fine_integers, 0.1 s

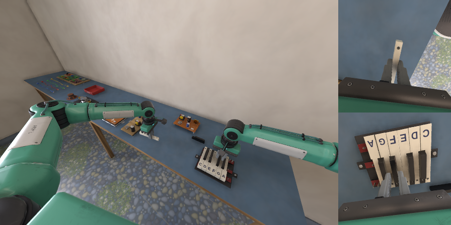R 537 -144 65, 0 0 -100, 25 97 0, 16. L 563 269 70, 0 0 -100, -99 14 0, 11. Base. Camera 139 26 623, 76 22 -61, 28 -96 0
53735,-14374,6508,3933,31152,60,1625,56282,26903,6976,20605,-23655,14,1150,0,0,0

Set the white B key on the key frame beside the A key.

54839,-15866,9080,4617,31058,55,1625,55795,22802,9333,21933,-22420,-42,11,15,-14,2
